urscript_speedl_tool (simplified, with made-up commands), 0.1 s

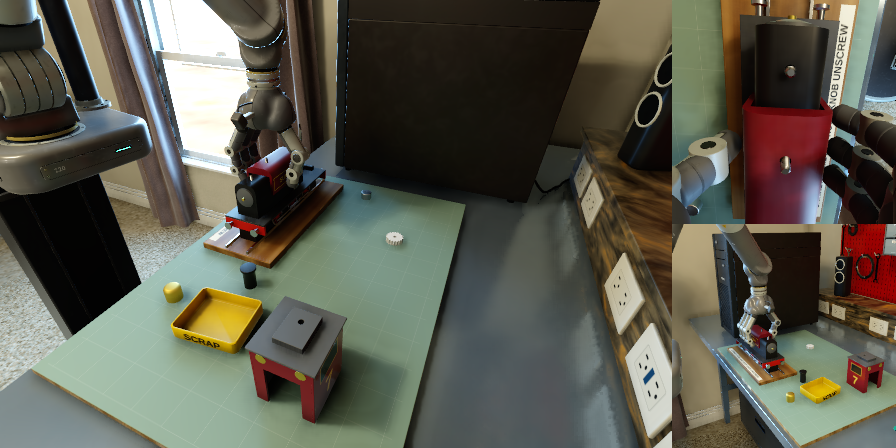R -130 324 677, -1 100 0, -92 -1 40, 74, tips 0 -50 176, 30 48 178, 0 48 178, -30 48 178. Base. Camera 456, 1 55 83, 100 -2 0

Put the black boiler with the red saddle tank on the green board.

speedl(in_tool([0.000, 0.003, 0.065, 0.00, 0.00, 0.00]), a=5)
rq_move(130)
set_thumb([0.000, 0.000, 0.000])
set_index([0.000, 0.000, 0.000])
set_middle([0.000, 0.000, 0.000])
set_ring([0.000, 0.000, 0.000])
set_base([0.000, 0.000, 0.00])
